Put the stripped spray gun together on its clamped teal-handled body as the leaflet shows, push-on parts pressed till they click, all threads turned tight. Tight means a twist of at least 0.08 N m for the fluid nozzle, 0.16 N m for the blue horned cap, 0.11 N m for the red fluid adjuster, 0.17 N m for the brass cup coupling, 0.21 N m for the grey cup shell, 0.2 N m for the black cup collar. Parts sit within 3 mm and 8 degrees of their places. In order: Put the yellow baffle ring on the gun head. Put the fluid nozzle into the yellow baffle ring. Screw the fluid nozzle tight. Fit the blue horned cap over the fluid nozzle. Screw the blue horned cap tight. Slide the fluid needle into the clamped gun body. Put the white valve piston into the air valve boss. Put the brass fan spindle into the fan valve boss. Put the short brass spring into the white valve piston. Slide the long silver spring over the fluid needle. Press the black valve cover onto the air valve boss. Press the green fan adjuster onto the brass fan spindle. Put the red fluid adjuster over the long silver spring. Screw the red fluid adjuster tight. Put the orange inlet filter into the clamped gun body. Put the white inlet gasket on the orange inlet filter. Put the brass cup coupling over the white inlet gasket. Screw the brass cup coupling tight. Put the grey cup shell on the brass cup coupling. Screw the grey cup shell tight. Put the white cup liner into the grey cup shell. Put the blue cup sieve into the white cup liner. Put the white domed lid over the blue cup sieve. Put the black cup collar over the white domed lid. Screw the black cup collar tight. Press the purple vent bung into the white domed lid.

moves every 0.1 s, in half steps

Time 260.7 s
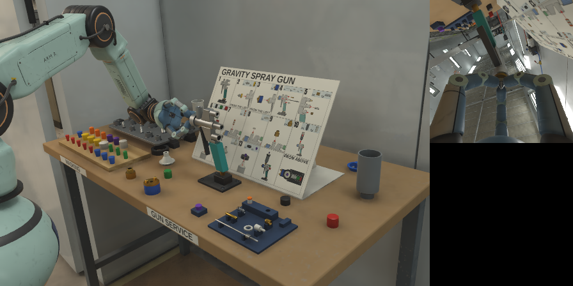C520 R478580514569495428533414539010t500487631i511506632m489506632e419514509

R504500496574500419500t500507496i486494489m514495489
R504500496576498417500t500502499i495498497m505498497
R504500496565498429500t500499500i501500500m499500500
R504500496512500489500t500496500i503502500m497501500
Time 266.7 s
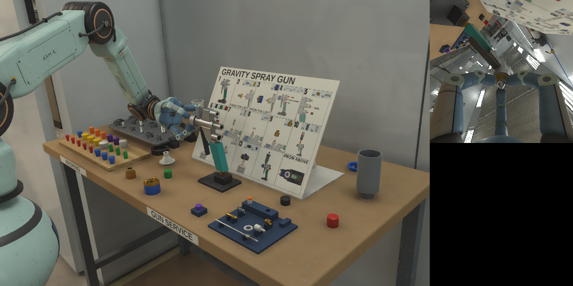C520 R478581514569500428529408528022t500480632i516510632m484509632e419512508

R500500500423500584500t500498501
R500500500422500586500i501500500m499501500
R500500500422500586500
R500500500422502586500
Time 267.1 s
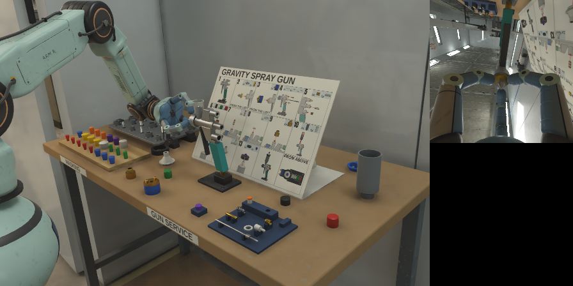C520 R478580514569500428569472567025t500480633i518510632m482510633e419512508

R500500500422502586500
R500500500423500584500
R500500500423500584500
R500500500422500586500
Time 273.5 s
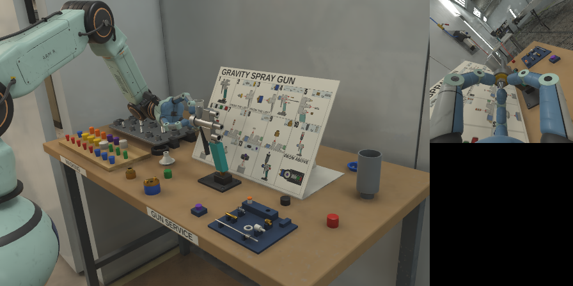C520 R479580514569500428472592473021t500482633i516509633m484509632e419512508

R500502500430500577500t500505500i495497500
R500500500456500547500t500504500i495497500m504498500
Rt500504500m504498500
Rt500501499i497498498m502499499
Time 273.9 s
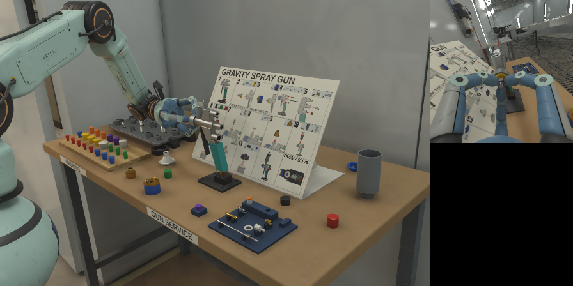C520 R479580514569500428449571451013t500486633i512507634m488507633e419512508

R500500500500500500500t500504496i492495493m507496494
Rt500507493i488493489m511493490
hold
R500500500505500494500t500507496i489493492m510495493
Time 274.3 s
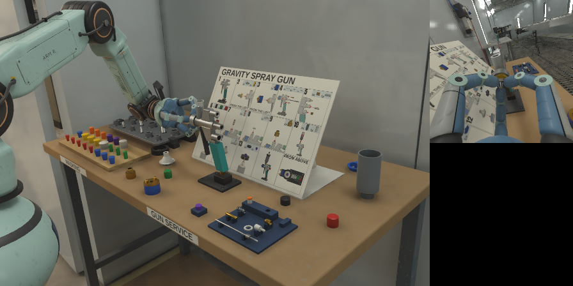C520 R479580513569500428449571451010t500487631i510507632m488505631e419512508

R499500501529500467500t500508495i489492490m512495491
R499502501556500440500t500507496i490492492m512496493
R501502501568500426500m512496492
R501500501570500423500t500508495i489491490m514495491
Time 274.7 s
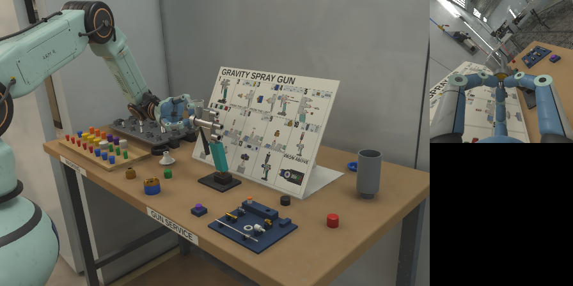C520 R479581513569500428488598488010t500487631i510507632m488505631e419512508

R500500500570500423500t500509494i487490488m515494489
R500500500570500423500t500510493i486489487m516493488
R501500501570500423500
R500500503570500423500m516494488
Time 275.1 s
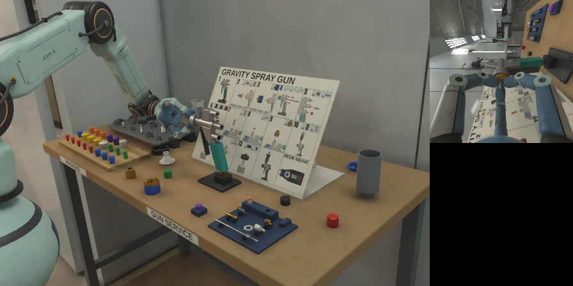C520 R479581513569500428542582539010t500487631i510507632m488505631e420512508

R499500501570498423500
R500500500570498423500
R500500500569500425500
R500500500569500425500
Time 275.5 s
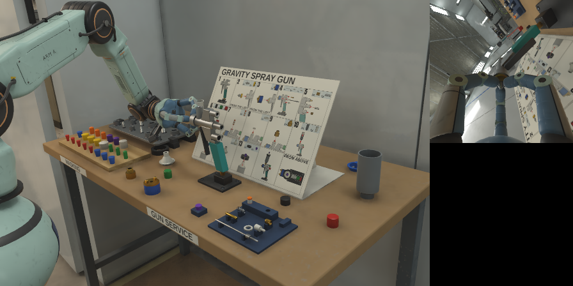C520 R479581513569500428571517568010t500487631i510507632m488505631e419512508

R499500501570500423500
R499500501570500423500
R500500500570498423500t500509494i488489489m515495489
R500500500569498425500t500510493i486489487m516493487
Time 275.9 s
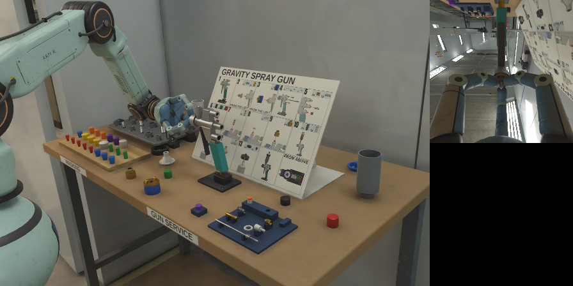C520 R479580514569499428559443557012t500486632i513506632m489508632e419512508

R500502500570500423500
R501502501565500429500i483491486m514490487
R501500501540500458500i482493486m513488487
R500500500515500484500i482496487m512486487
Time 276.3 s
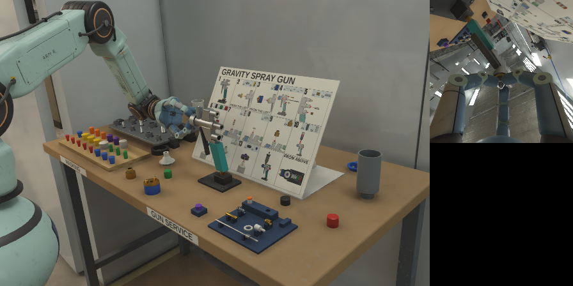C520 R479580514569500428529408527012t500486631i514501632m491511632e419512508

Rt500509494i483498489m510486489
Rt500506496i485501492m506487492
Rt500505497i489500494m506493494
Rt500502499i496500498m502497498
Rt500499500i502499500m500501500
Rt500497500i504501500m498502500
Rt500494500i505502500m496503500
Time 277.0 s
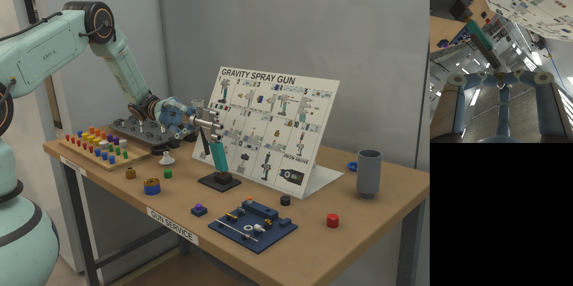C520 R479580514569499428528408527015t500484631i516503632m490512632e419512508

Rt500494500i505506500m492501500
Rt500496501i502506501m494499501
Rm496498501
R500500500495500506500i499503501m498498501
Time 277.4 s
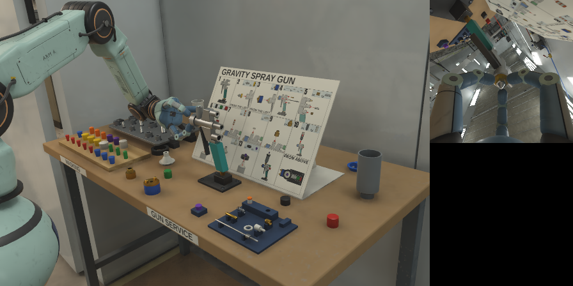C520 R479580514569499428528408528025t500479632i518509633m483512632e419512508

R500500500470500534500
R500500500440500565500i500501500
R500500500427500580500
R500502500426500581500
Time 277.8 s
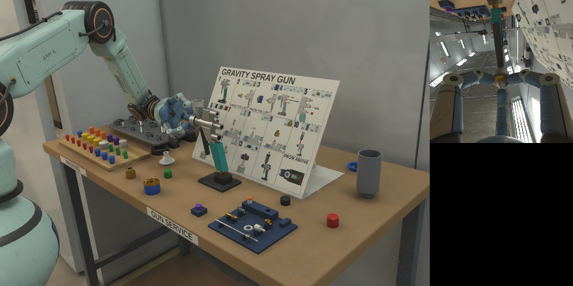C520 R479580514569500428563451561025t500479632i518510633m483511633e419512508

R500500500426500581500
R500500500426502581500
R500500500426502581500
R500500500424500583500t500505500i495498500m504497500
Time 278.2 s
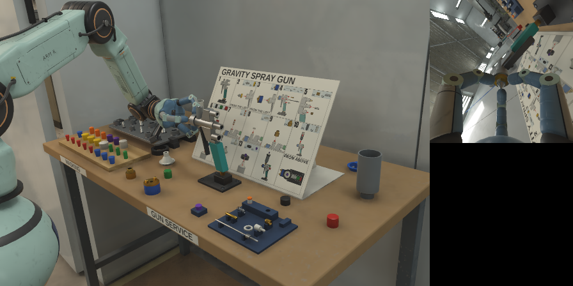C520 R479581514569500428568532565025t500479632i518510633m483511633e419512508

R500500500424500583500
R500500500431500575500t500505500i495498500m504497500
R500500500457500545500t500504500i495497500m505497500
Rt500504500
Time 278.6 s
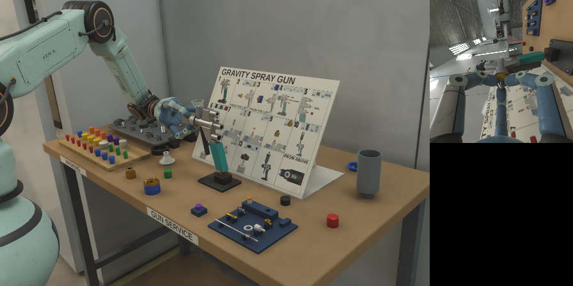C520 R479580514569500428544580542013t500486633i512507633m488507633e419511508

Rt500504500i500499499
R500500500500500500500t500503497i494496495m506496495
Rt500508493i487492489m513493489
R501502499504500496500t500511490i482490485m518490484
R500500500524500473500t500511492i483490487m517491486
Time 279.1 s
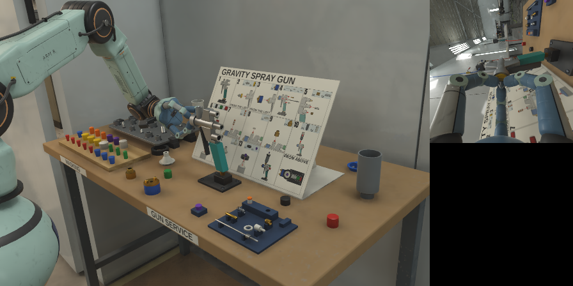C520 R479580514569500428545579543010t500487632i511506632m489506632e419512508

R500500500547500450500
R499500499557500438500i483492487
R499502499560500435500m515489486
R501502499560500435500i480494485
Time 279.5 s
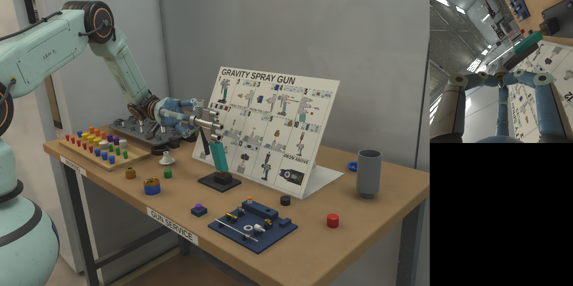C520 R479580514569500428568533565012t500486632i514503633m491510633e419512508

R501502499554500441500i479496485m514485484
R501502499533500463500
R501500499513500485500i478500485m512481484
R501500499
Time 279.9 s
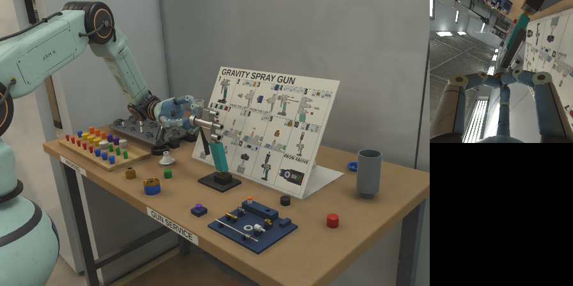C520 R479581514569500428572494569012t500487632i514500632m492513633e419512508

Ri477502485m511479484
Rt500508494i483499489m511485488
Rt500503498i494500497m504494497
Rt500499500i501501500m499500500
Rt500497500i503502500m497502500
Rt500494500i505503500m495503500
Rt500492500i505507500m492501500
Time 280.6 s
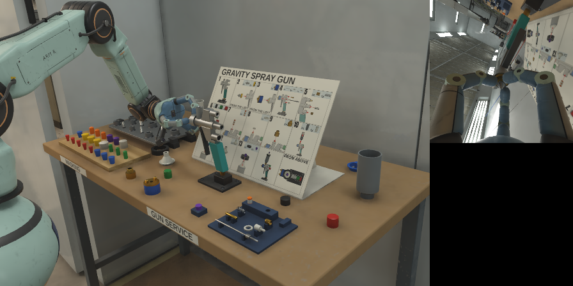C520 R479581513569500428572494569020t500482632i517502632m488514633e419512508

Rt500496501i502507500m493498500
Ri500506500m495497500
R500500500495500506500m498497500
R500500500470500534500
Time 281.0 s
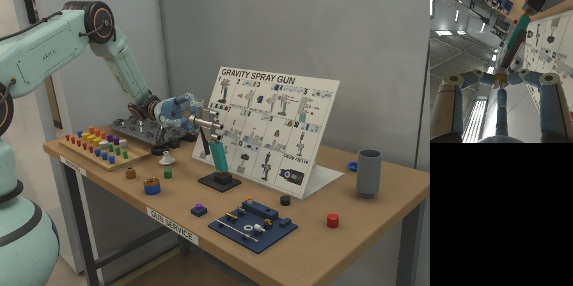C520 R479581513569500428572501569025t500479633i518509632m482511633e419512508

R500500500440500565500i500501500
R500500500427500580500
R500500500426500581500
R500500500426500581500
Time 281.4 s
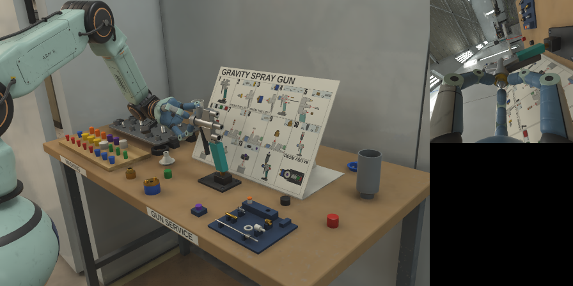C520 R479581513569500428549573548025t500480633i518510632m482511633e419511508

R500500500427500580500
R500500500424500580500
R500500500423500581500t500505500i496498500m504497500
R500500500424502583500
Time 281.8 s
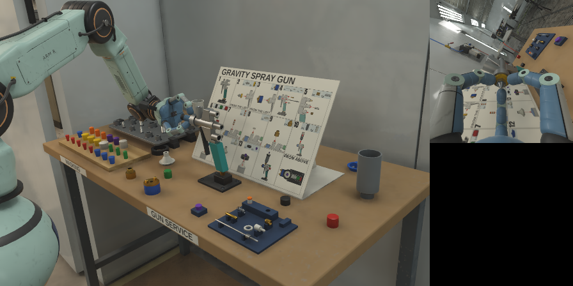C520 R479580513569500428494600494021t500482633i517509632m484509633e419512508

R500500500431502575500t500505500i496498500m504497500
R500500500457500545500t500504500i496498500m505497500
R500500500485500516500t500504500i496498500
R500500500497500503500t500499500i498499500m502499500
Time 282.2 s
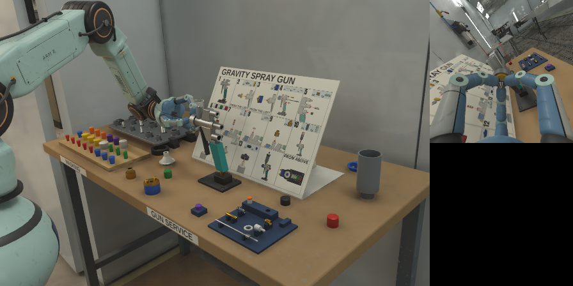C520 R479580514569500428467589469012t500486633i513507633m488507633e419512508

Rt500504497i494497496m506496495
R500500500504500496500t500509493i488493490m513493489
R500500500524500473500t500515489i482489483m519489482
R500500500547500450500t500515488i481489482m520489481
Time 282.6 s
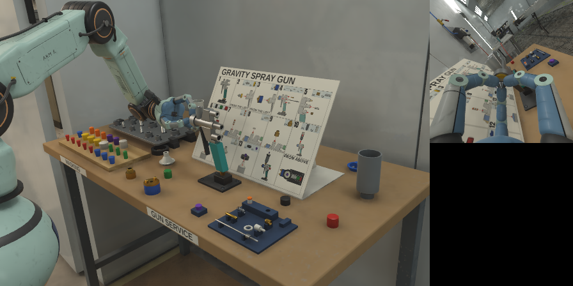C520 R479581513569500428480596481010t500487632i512505632m490507632e420512508

R497500500557500438500t500514489
R497500500558500437500i479491482m518487482
R497500497560498435500m516485482
R497500497554500439500t500515488i476494481m516483482
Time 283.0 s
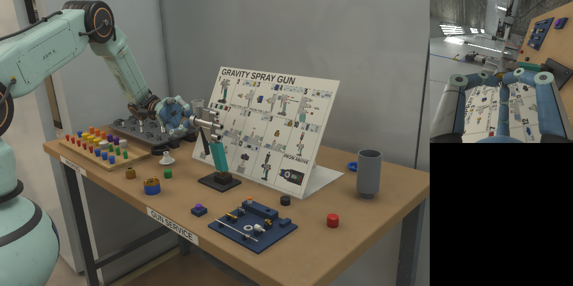C520 R479580514569500428525594524013t500487632i515502632m492512632e419511508

R499500499534500461500
Ri475497481m514479481
hold
Ri475499482m513477481
